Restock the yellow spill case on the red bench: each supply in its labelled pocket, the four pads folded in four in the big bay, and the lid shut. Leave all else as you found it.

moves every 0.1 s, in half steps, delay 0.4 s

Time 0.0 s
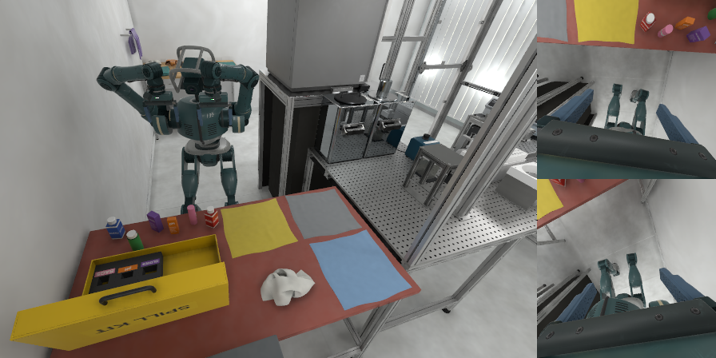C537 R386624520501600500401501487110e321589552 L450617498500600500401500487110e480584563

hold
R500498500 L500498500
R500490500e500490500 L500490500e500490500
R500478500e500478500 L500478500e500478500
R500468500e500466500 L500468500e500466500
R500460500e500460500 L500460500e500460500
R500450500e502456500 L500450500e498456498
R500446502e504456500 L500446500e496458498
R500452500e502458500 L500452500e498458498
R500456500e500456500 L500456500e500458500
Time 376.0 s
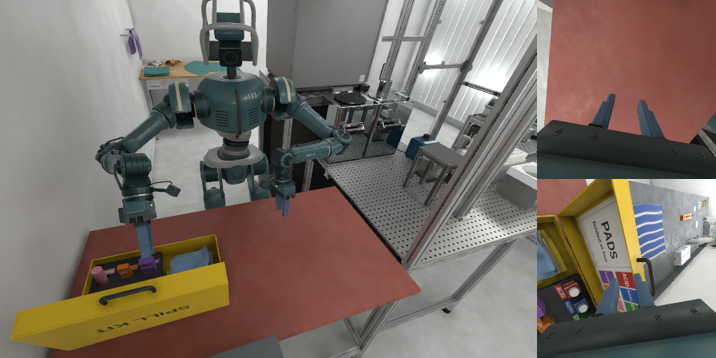C537 R432629340520575437522434428027e376616429 L520669422506598480459521589040e577621478

R495496488
R498498496498502500500
hold
hold
hold
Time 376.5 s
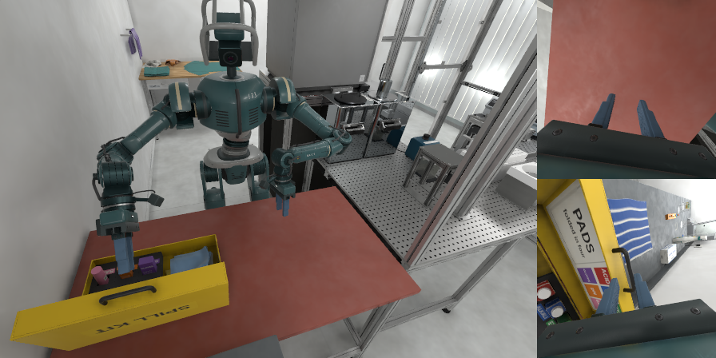C537 R427626329522569431520427434027e378615427 L520669422506598480459521589040e577621477

hold
hold
R498500500
hold
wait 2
R502504494500500500497
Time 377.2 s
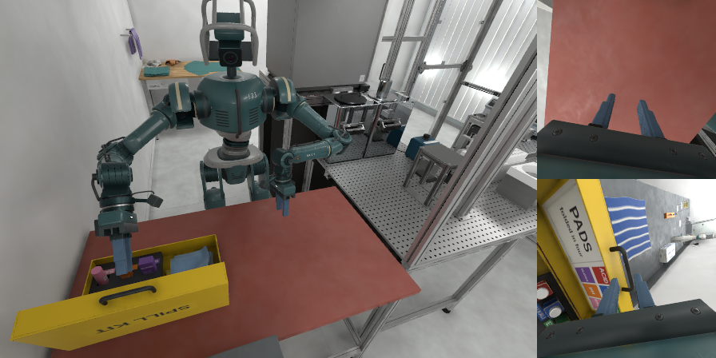C537 R426626328521568430520427435027e378615427 L520669422506598480459521589040e577621477

R503508488
R507512481
R508514479
R508516477
R506518477
R506518477
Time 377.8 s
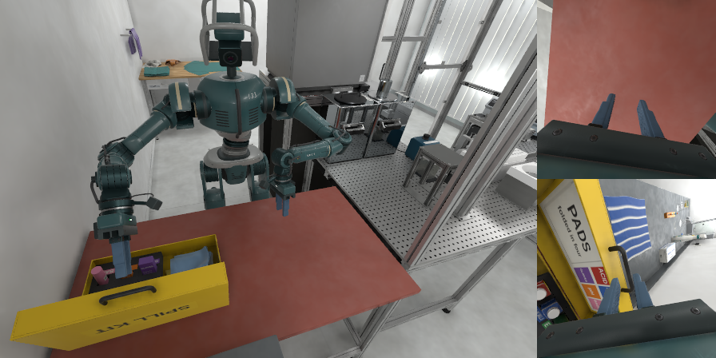C537 R426627326521568430520427435024e379615427 L520669422506598480459521589040e577621477

R506518479
R507516483
R503512488
R501506492
hold
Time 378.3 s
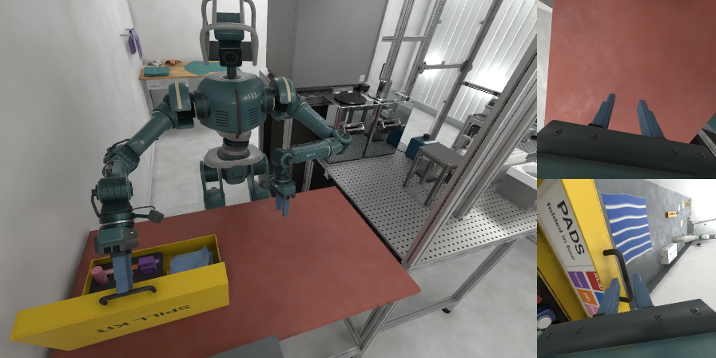C537 R428632321521568430520427435024e384615424 L520669422506598480459521589040e577621477

hold
hold
R500504498
R502506494500500500497
hold
hold
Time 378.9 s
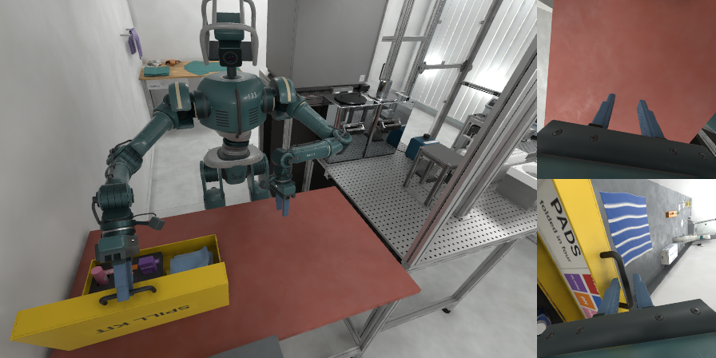C537 R429634318521568430520427435024e387615423 L520669422506598480459521589040e577621477

R502500500500500500497
hold
R500500500500500500497
hold
R500500500500500500497
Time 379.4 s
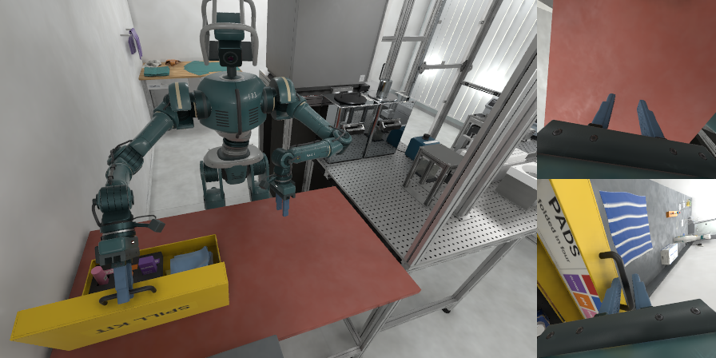C537 R429634318521568430520427435018e388615423 L520669422506598480459521589040e577621477

hold
R500500500500500500497
hold
hold
hold
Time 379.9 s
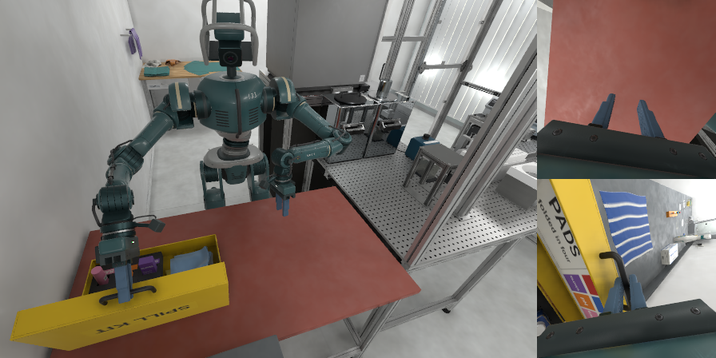C537 R429635318521568430520427435012e388615423 L520669422506598480459521589040e577621477

R500498498500498500497
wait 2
R498496504
R497494510
R495492514
R495492518500500502500
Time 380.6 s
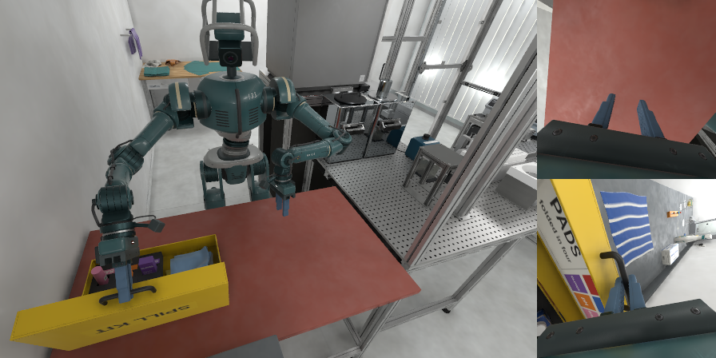C537 R429635318522569431520427434010e388615423 L520669423506598480459521589040e577621478

R494490523
R492488529
R489488535502498504500
R489488541
R488488545
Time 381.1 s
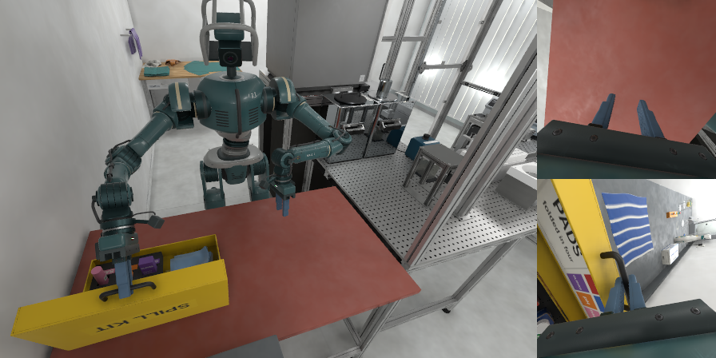C537 R428634320522569430519427434010e385616424 L520669422506598480459521589040e577621477

R486490551502498502500
R484492555504498504500
R485496557
R485498557502500504500
R485502559504500502500
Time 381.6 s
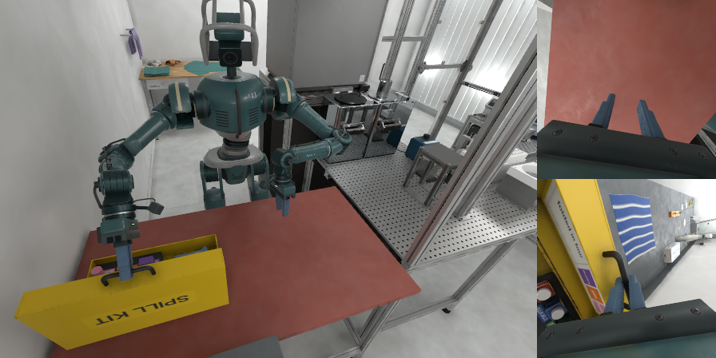C537 R425631329521569431520428434010e377617428 L520669422506598480459520589040e577621477

R485506557504498502500
R485508557504498504500
R485512557
R485514557
R484518555504498502500
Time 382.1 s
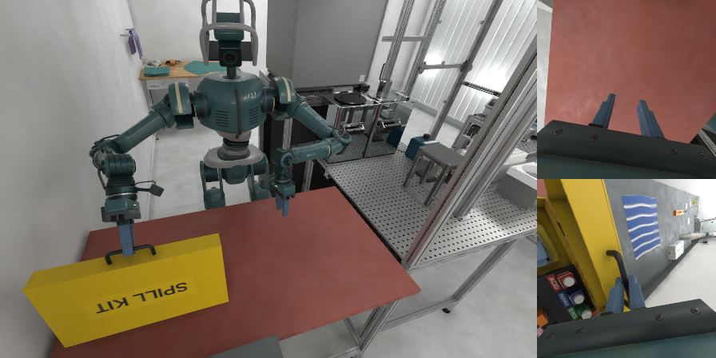C537 R421630344520571433521430432010e366617436 L520669422506598480459521589040e577621477

R486520555506498502507
R486522553504500504500
R486526553504500502500
R486528553
R486528551504500502500
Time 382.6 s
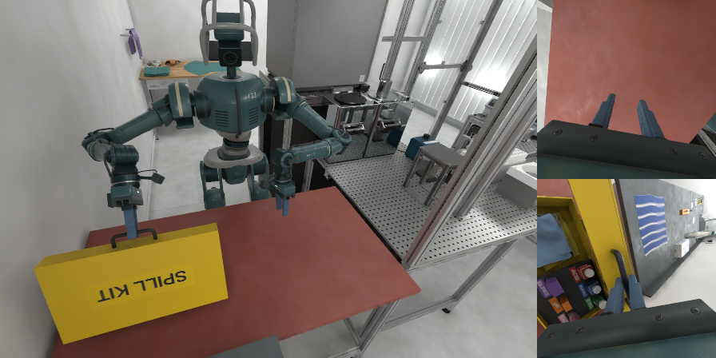C537 R416632359520573435521431430010e355614446 L520669422506598480459521589040e577621478

R486530549504500502500
R488532545
R488534545504500500500
R488538545504500502500
R487540543504500502500
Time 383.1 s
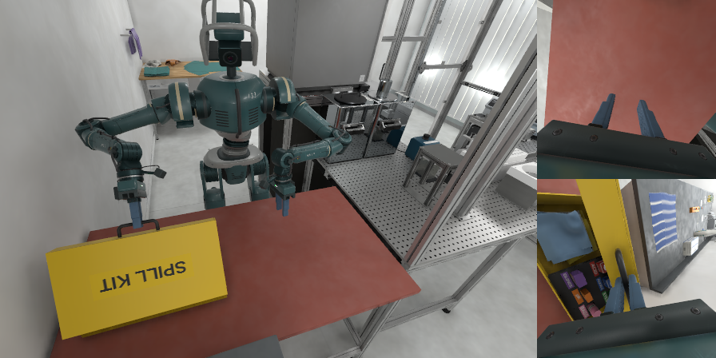C537 R412639373519575437522434428010e346607457 L520669422506598480459521589040e577621478

R489540541
R489544539504500500500
R489544537
R491546535504500500500
R491546535
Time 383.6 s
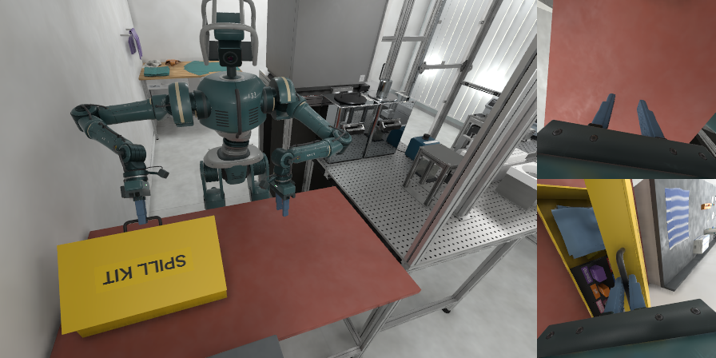C537 R409648384518577439523436426010e341597466 L520669422506598480459521589040e577621478

R490546531504500500500
R492544529
R494540525502500500500
R494538521504500502500
R495532516
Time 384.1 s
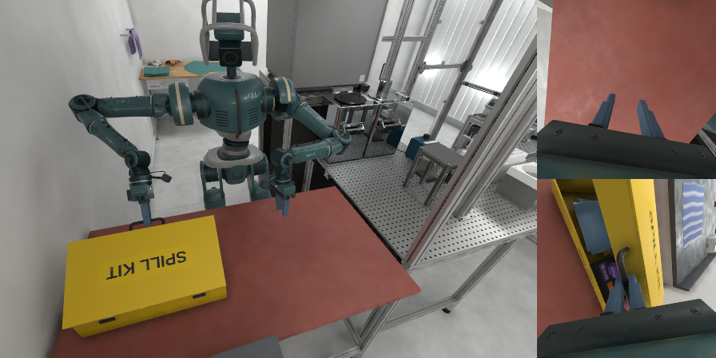C537 R406660394518578441523438425010e340591470 L520669422506598480459521589040e577621478

R497528514
R497524512
R499518508
R499512508502500500500
R498510506
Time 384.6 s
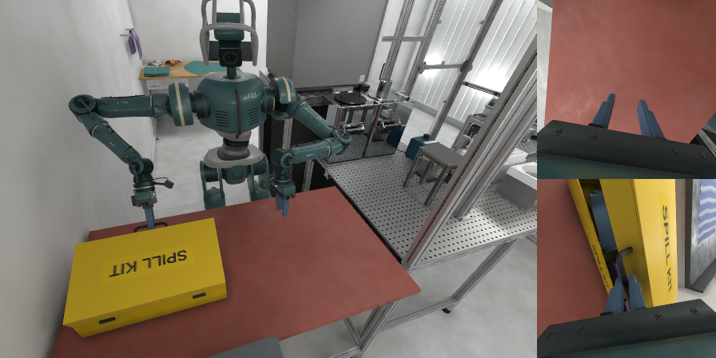C537 R404671400518580443524440424010e340592469 L520669422506598480459521589040e577621477

hold
hold
R500498502
hold
R500500502
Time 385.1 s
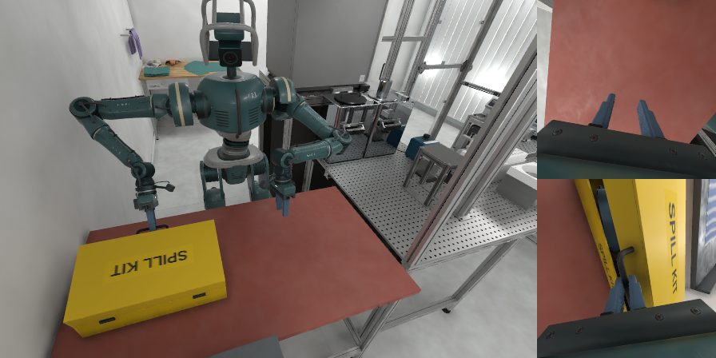C537 R403676401518580443524441423010e340594469 L520669422506598480459521589040e577621477

R500504504
R498510506
R499518508502502500500
R499522508
R499524508502500500500
R499524508502500500500
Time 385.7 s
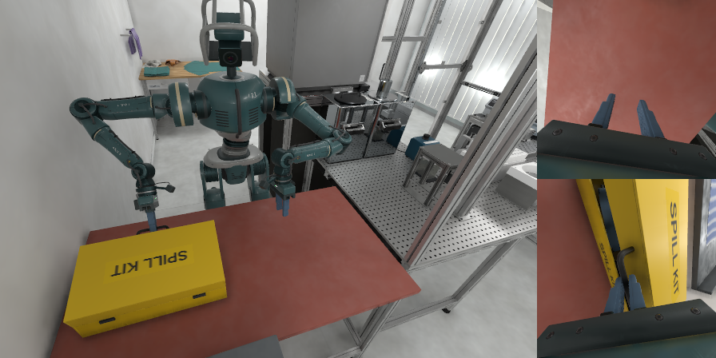C537 R403677402518580443524440423010e340594469 L520669422506598480459521589040e577621477

R499524508
R498522506
R498516506502500500500
R498514504
R498512504
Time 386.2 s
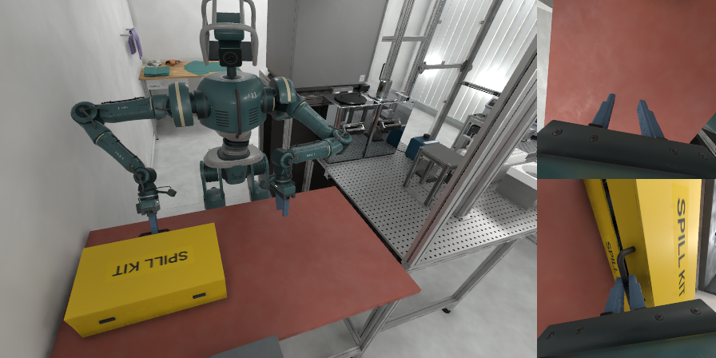C537 R403684403517581444524441423010e340597468 L520669422506598480459521589040e577621477

R500512504502502500500
R498514504
R498518506
R498518506
hold
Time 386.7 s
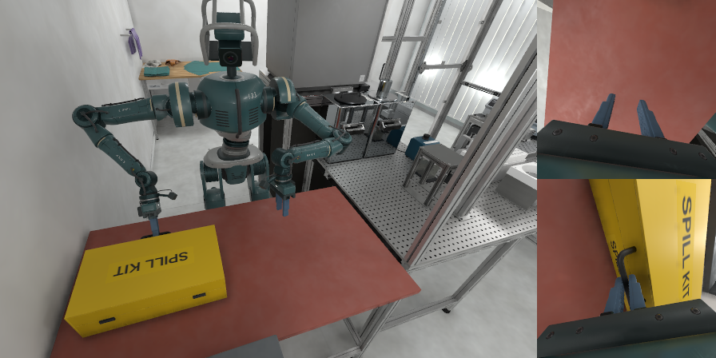C537 R403688404517581444524441423010e340600467 L520669423506598480459521589040e577621477

hold
R496516506
R496512506506500500490
R498504504
R498498502504502502511
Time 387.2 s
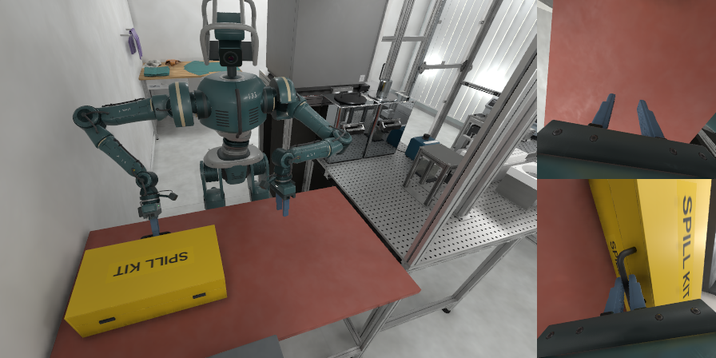C537 R403688404517581443524441423010e341601467 L520669423505598480459521589040e577621478

hold
hold
hold
hold
hold
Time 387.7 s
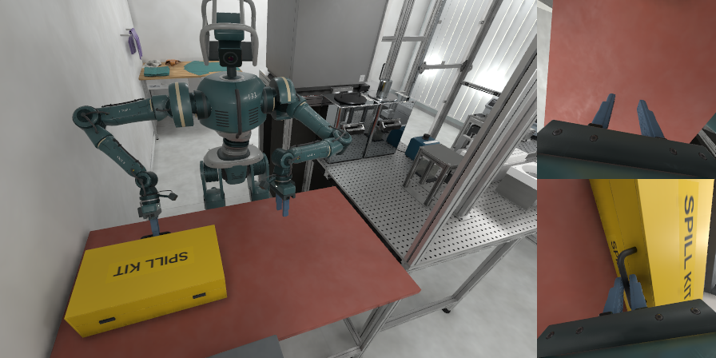C537 R403688404517582445524442422017e341601467 L520669422506598480459521589040e577621477

hold
R498492504 L500500500500500500507
R497484510 L500500500500500500513
R496470520
R494462527500500500510 L500500500500500500506
R496458526504500500500
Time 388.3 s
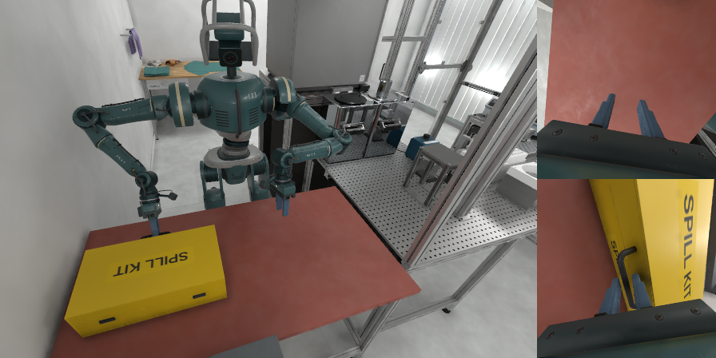C537 R403688404516582445524443422021e341601467 L520669422506598480459521589040e577621477

R504458522508500501522 L500500500500500500506
R511458515508500503500
R513460513510500503519 L500500500500500500507
R515462511512500503500
R517464511512500503519e498502504 L500500500500500500506
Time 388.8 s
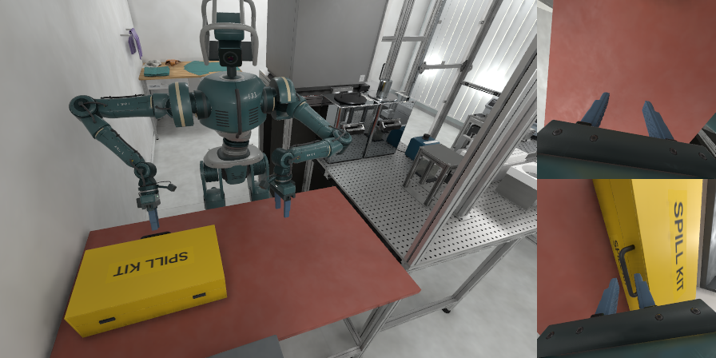C537 R402680409516582446524443421031e340591470 L520669422506598480459521589059e577621477

R517464513512500505500
R517462513512498505518 L500500500500500500506
R515464513512498503500
R513466511510500503509 L500500500500500500506
R511474507508500503500
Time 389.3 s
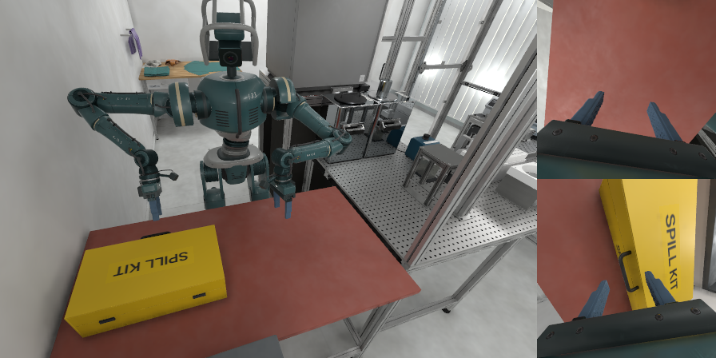C537 R405669413514588454525452416067e339586471 L520669422506598480459521589078e577621477

R508484503
R504494502502500500500
hold
hold
hold
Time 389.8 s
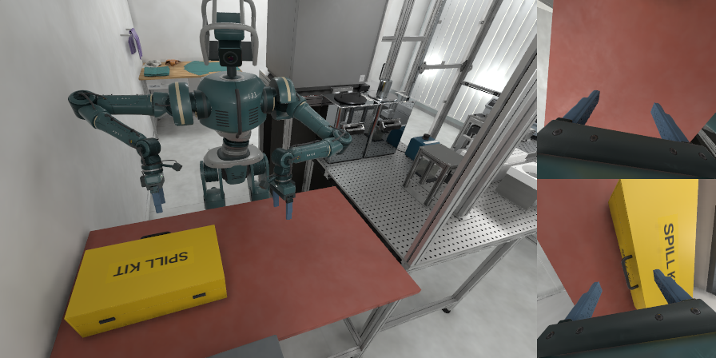C537 R409660416511592463528462412090e339588471 L520669422506598480459521589090e577621477

hold
hold
hold
hold
hold
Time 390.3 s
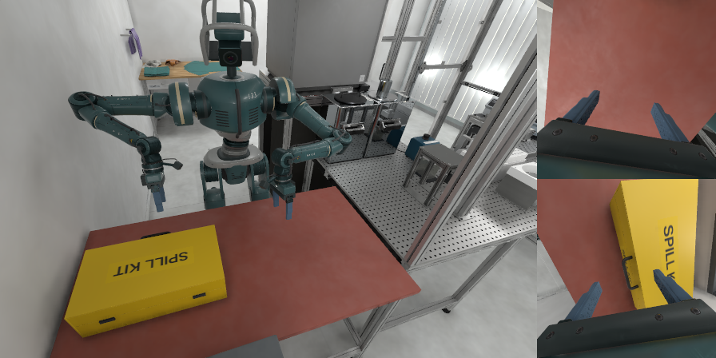C537 R410659416511593464528463411090e340589470 L520669422506598480459521589090e577621477

hold
hold
hold
hold
hold
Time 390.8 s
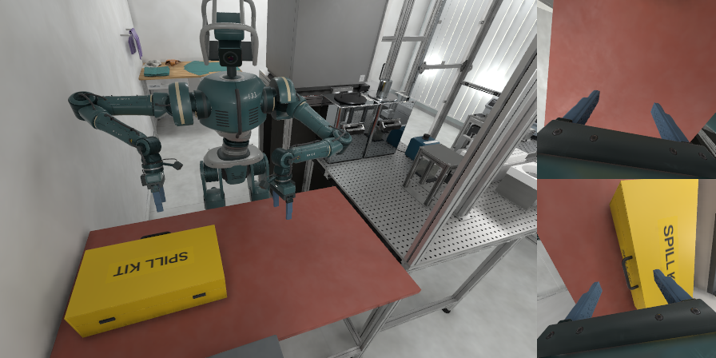C537 R410659416511593464528463411090e340589470 L520669422506598480459521589090e577621477

done
